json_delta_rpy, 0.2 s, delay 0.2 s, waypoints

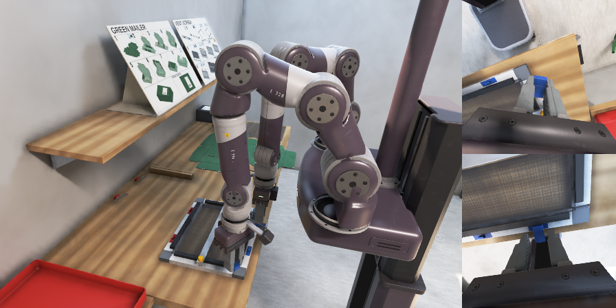R 255 -40 58, 1 1 -100, -1 -100 -1, 32. L 288 200 77, 0 0 -100, 53 85 0, 20. Base. Camera 171 785 681, 20 -88 -44, -97 -24 4

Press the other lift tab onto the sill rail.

{"right": {"position": {"x": 2.4, "y": -9.7, "z": 10.0}, "rotation": {"roll": -0.3, "pitch": 0.6, "yaw": 0.1}}, "left": {"position": {"x": 1.2, "y": -4.8, "z": 10.0}, "rotation": {"roll": -0.1, "pitch": 0.1, "yaw": -4.2}, "grip": 0.00}, "base": {"forward": 0.0, "left": -0.2, "turn_left": 0.0}}
